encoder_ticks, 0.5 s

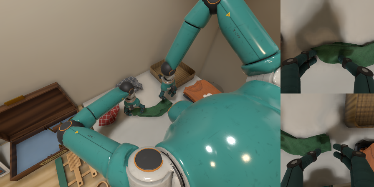R joints 137 30 -139 120 114 -31 172, 349 -104 880, -1 -9 -100, 1 -100 9, 31, tips 0 -25 145, 12 23 147, -12 24 147. L joints 72 49 -72 109 -104 80 -45, 396 106 820, -5 -7 -100, -49 -87 9, 55, tips 0 37 145, 12 -35 146, -12 -35 146. Torso joints 474. Base. Camera 1 254 1545, 55 -27 -79, -53 -85 -8
3606,2385,467,3415,3348,1701,4008,31,0,-25,145,12,23,147,-12,24,147,2869,2600,1232,3287,869,2962,1534,55,0,37,145,12,-35,146,-12,-35,146,474,0,0,2048

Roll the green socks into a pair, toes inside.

3606,2386,467,3415,3347,1701,4008,31,0,-25,145,12,23,147,-12,24,147,2869,2595,1231,3288,866,2962,1541,43,0,29,145,12,-29,146,-12,-29,146,474,0,0,2048
